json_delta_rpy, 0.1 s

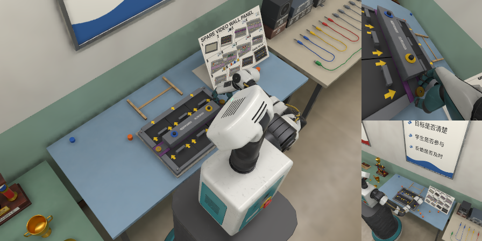R 435 -453 53, 0 1 -100, 82 58 0, 31, tips 15 24 124, 24 71 126, 6 69 125, -10 40 66, -21 39 60. Base. Camera -202 369 1367, 43 -37 -82, -66 -75 -1

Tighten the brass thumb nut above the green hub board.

{"arm": {"position": {"x": -0.6, "y": 0.1, "z": 0.3}}}
